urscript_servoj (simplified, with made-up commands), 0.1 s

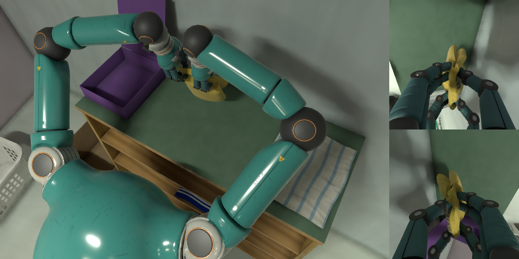R joints 153 58 -78 99 106 -93 -104, 505 -42 1081, 37 8 -93, -93 2 -37, 5, tips 0 -11 144, 12 11 145, -12 11 145. L joints 153 59 -78 99 -74 91 74, 507 41 1083, 37 -11 -92, 93 -1 38, 5, tips 0 11 145, 12 -11 146, -12 -12 146. Torso joints 324. Base. Camera -59 -319 1758, 47 29 -83, 44 -90 -6
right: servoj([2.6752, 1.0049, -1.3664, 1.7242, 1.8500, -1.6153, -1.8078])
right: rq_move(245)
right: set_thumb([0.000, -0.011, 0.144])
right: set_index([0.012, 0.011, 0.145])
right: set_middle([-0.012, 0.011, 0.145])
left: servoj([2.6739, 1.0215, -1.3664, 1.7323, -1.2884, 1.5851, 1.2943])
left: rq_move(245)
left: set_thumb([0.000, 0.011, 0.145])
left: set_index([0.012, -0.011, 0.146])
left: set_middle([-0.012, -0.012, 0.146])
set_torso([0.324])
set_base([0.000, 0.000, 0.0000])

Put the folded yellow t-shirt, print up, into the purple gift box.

right: servoj([2.6792, 0.9903, -1.3653, 1.7104, 1.8501, -1.6191, -1.8060])
right: rq_move(255)
right: set_thumb([0.000, -0.001, 0.139])
right: set_index([0.012, 0.004, 0.142])
right: set_middle([-0.012, 0.004, 0.142])
left: servoj([2.6748, 1.0343, -1.3629, 1.7378, -1.2848, 1.5898, 1.2883])
left: rq_move(255)
left: set_thumb([0.000, -0.001, 0.139])
left: set_index([0.012, -0.001, 0.142])
left: set_middle([-0.012, -0.002, 0.142])
set_base([0.000, 0.000, 0.0001])
